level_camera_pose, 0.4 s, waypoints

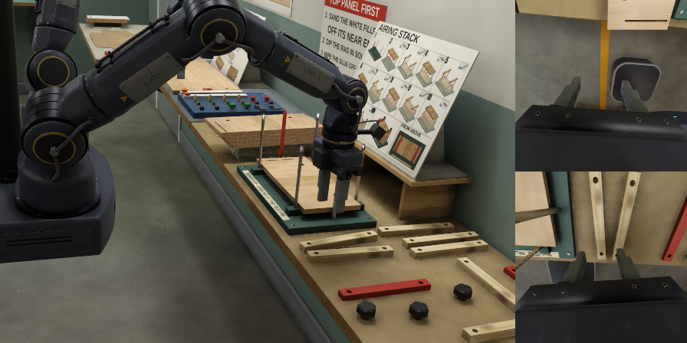R 187 499 1156, 0 100 0, 46 0 -89, 50. L -192 379 1707, 0 100 0, 31 0 -95, 66. Base. Camera 606, 3 36 93, 100 -8 0
R547625539500600500546500411050 L452595677500600500531500405066 B500500500

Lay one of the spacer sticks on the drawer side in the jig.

R546647539500600500544500410032
